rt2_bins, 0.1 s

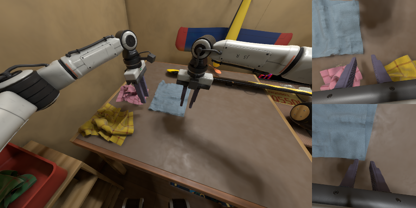R 517 -149 864, 0 1 -100, -30 -95 -1, 32. L 553 59 875, -5 -18 -98, -98 21 2, 42. Base. Head 0 45. Camera 151 0 1230, 71 0 -71, 0 -100 0

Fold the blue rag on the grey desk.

0 131 132 124 127 128 128 191 133 121 122 127 128 122 171 128 128 128 128 128
